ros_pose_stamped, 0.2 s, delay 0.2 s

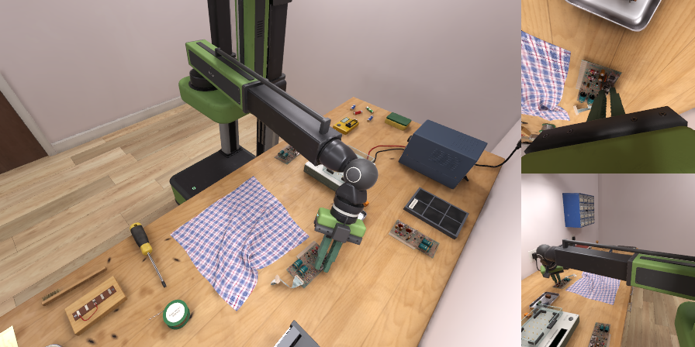R 319 843 24, 47 13 -87, -50 85 -14, 11. Camera 654 931 646, -51 -49 -70, -71 70 3
pose: {position: {x: 0.3189, y: 0.8433, z: 0.0238}, orientation: {x: -0.270, y: 0.930, z: -0.002, w: 0.251}}
gripper: {position: 0.0110}

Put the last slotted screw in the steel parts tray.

pose: {position: {x: 0.3188, y: 0.8434, z: 0.0247}, orientation: {x: -0.270, y: 0.930, z: -0.002, w: 0.251}}
gripper: {position: 0.0068}
